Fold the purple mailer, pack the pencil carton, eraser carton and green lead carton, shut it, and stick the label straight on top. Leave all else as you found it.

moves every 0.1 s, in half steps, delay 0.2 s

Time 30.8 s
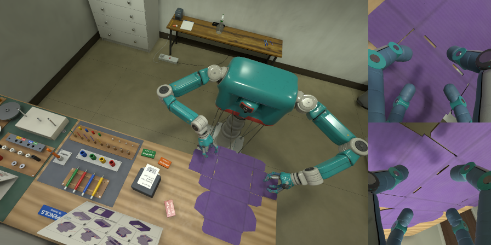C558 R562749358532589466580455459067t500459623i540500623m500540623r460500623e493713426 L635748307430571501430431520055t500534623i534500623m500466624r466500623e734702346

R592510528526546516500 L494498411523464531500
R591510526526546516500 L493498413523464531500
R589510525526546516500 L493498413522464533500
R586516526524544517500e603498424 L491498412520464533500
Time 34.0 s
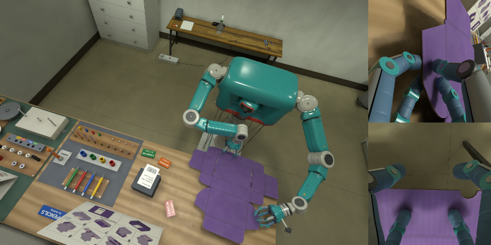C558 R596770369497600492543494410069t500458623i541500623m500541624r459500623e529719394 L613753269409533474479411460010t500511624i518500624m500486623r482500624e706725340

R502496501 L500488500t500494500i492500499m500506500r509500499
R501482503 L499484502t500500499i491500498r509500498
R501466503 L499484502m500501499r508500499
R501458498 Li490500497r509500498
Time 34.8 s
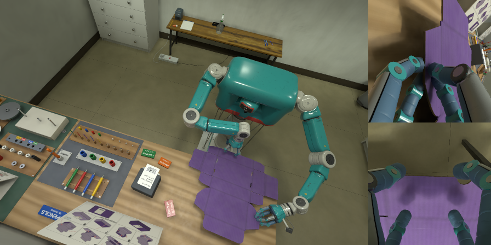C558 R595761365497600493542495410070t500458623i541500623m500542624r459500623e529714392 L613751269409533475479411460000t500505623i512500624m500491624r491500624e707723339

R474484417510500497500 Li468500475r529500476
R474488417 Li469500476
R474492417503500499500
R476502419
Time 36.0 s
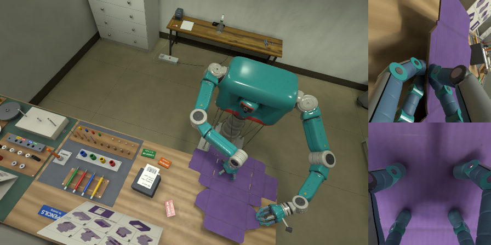C558 R585764332500600499543499409069t500458623i541500622m500541623r458500622e538711388 L613751270409534474478411461000t500504622i510500623m500491624r493500622e707723340

hold
Ri500500502m500501501r500500502 Li471499478m500534472
hold
Rt500500501m500502502 L501494498499500502500
Ri501500502 L497482508482504509500i472499479
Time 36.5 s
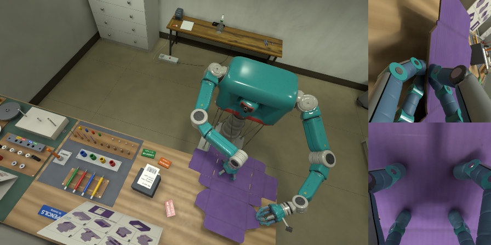C558 R585764332500600499543500410069t500458623i542500622m500541622r458500622e539711387 L613751270410534474478411461000t500504622i510500623m500491624r494500622e707724340

L495472520462510516500
Ri501500502r499500502 L498464529457518521500
Rt500500501 L502462535457524519500
L507460539460530518500i473499480
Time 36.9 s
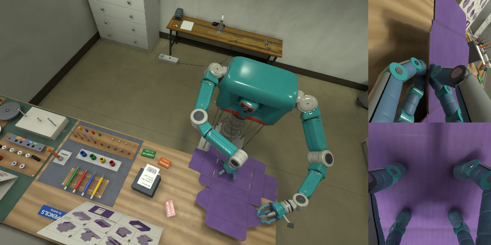C558 R585764332500600499542499409069t500458623i541500622m500541623r459500623e539711388 L613745273405519474485402483000t500505623i509500623m500491624r494500622e709731343

Ri501500502m500503501 L511460542460536518500t500477483i473499480m499534471
L512464545459538513500i473499480m499534471
R500538506 L511468546457538508500i473498480m499534471
L512474551456536505500i473498480m499534471
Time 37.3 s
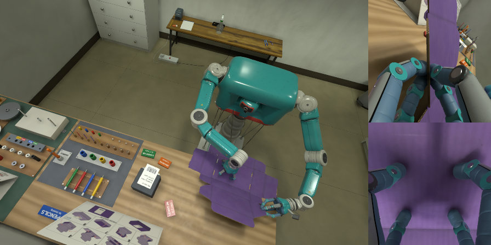C558 R585764332500600499542499409069t500458623i541500623m500541623r459500623e539711388 L617737281400502492497401516000t500505623i509500623m500491624r493500622e709736347

Ri502500502 L510478550456534504500i473498481m499534471
Rm500504501 L506484543463528502500i473498481m499534471
L500490530477520500500i474498481m499534471
L489500502504504499500i474498482m499534471
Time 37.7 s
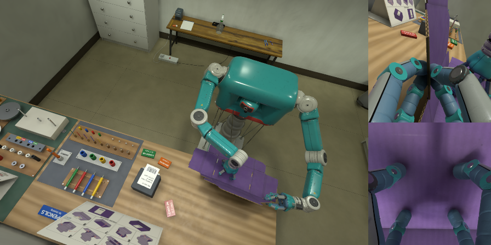C558 R585764332500600499542499409069t500458623i541500623m500541623r459500623e538711388 L621732290401499512506411545000t500505623i509500623m500491624r493500622e710736347

L476510477532488499500i474498482m499534471
Rr498500501 L471520462544476496500i474498482m499534471
R500534506 L470524460547472493500i474498482m499534471
R500510506 L470528460547472493500i474498482m499534471
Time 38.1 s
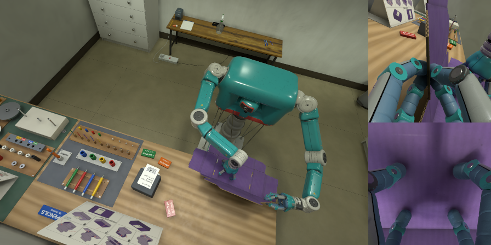C558 R584764332500600499542499409069t500458623i541500623m500541623r459500623e538711388 L619734286400498504503405532000t500505623i509500623m500492624r494500622e709737347

R495484507502504501500 L472528465543472492500i474498482m499534470
R472468513500510500500i503500502m500504500e466482507 L481518481527482495500i475498482m499534470
R447462524498516499500t500500499i501500500m500502500r501500500 L495506496t499476482i474498482m499534471
R420476533500520500500i499500498m500498499r501500499 Lt499477482i474498482m499534471
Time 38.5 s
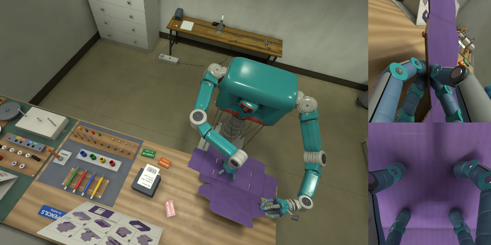C558 R582761333500600500539500408073t500458624i543500625m500544624r457500624e535709388 L614739278401505486495400504000t500505623i509500623m500492624r493500622e709736346

R404492536500524500500i498500498 Lt499477482i474498482m499534471
R397498538500526500500r501500499 Lt499476482i474498482m498534470
R399498540500524500500 L501498504t499476482i474498482m498534470
R401500541502524501500m500499500 Lt499476482i475498482m498534470
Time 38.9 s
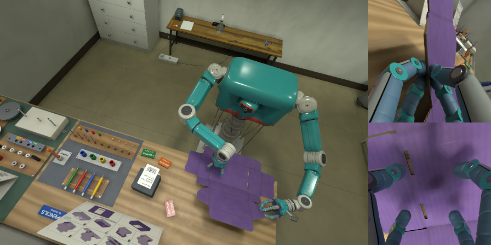C558 R563758340500600499522499403071t500458623i542500623m500543623r458500623e518709397 L614740278401505485495400503000t500505623i509500623m500492624r493500622e708736346

R406506537502524501500e436498556 Lt499476482i475498482m498534470
R438520525500516500500 Lt499476482i475498483m498534471
R477534511 Lt499476482i475498483m498534471
R497534503 Lt499476482i475498483m498534471
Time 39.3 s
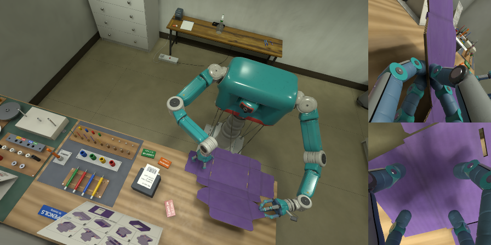C558 R544760348500600500507500400070t500458623i542500623m500542623r459500623e505710408 L614740278401505485494400503000t500505623i510500623m500492624r493500622e709737346

R500524500 Lt499476482i475498483m498534471
R499522502 Lt499476482i475498483m498534470
R499530502 Lt499476481i475498483m498534470
Ri500500501 Lt499476481i475498483m498534470
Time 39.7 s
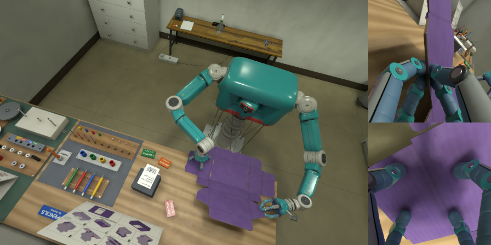C558 R544764348500600499507499400070t500458623i542500622m500542623r459500622e505712409 L614740279401505485494400503000t500505623i510500623m500492624r493500622e709736346

R499530502t500500501r499500501 Lt499476481i475498483m498534470
Rr499500502 Lt499476481i476498483m498534470
Lt499476481i476498483m498534470
Rt500500501 Lt499476482i476498484m498534470
